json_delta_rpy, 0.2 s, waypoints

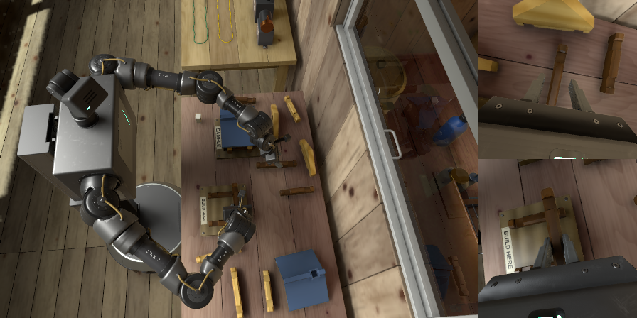R 493 -192 67, 3 55 -84, 100 -6 0, 22. L 705 -4 69, 42 -3 -91, -8 -100 0, 48. Base. Camera 428 -644 1428, 7 44 -90, 99 -13 1

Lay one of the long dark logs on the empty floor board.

{"right": {"position": {"x": -0.2, "y": 0.2, "z": 0.0}, "rotation": {"roll": 0.0, "pitch": -0.1, "yaw": -0.1}, "grip": 0.00}, "left": {"position": {"x": -0.3, "y": -0.2, "z": 0.2}}}
